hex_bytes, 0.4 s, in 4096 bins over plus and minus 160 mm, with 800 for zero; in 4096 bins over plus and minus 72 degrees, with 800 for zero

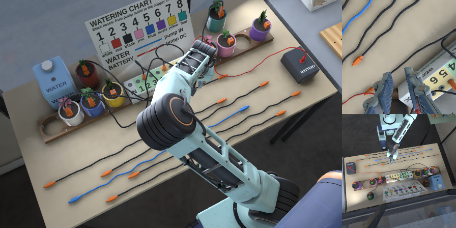R 85 1031 573, 0 98 21, -100 0 3, 24. Base. Camera 1200, -1 92 40, 100 1 0

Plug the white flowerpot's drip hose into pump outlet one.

6B465697F96C60AB70D40800800800
